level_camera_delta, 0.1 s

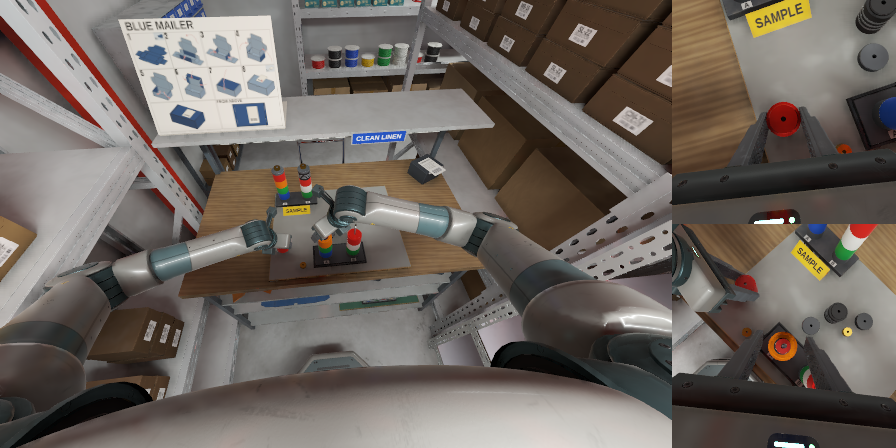R -41 624 417, -29 91 31, 73 0 68, 66. L -207 746 441, 4 91 42, 100 0 -8, 49. Base. Head -5 54. Camera 799, 0 81 59, 100 0 0

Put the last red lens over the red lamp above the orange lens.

R487504535500500500500 L511462498500504500494 B500500500
